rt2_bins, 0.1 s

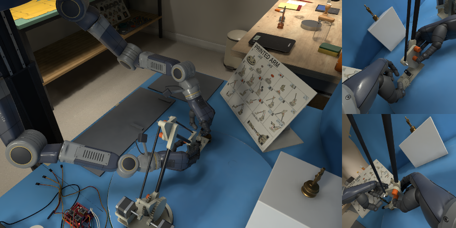R 614 73 118, 11 97 -19, 99 -11 2, 28, tips 15 26 124, 21 69 125, 4 69 126, -13 64 121, -28 66 110. L 617 161 103, 2 -5 -100, -91 42 -3, 8, tips 18 -30 107, 18 -64 108, 7 -44 67, -10 -42 59, -22 -41 54. Base. Camera 838 -548 816, -33 69 -65, 90 43 -1

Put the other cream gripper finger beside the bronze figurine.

0 128 128 128 128 128 128 221 128 128 128 128 128 128 128 128 128 128 128 128 128 128 128 128 128 128 128 128 128 232 128 128 128 128 128 128 128 128 130 128 128 128 128 128 128 128 128 128
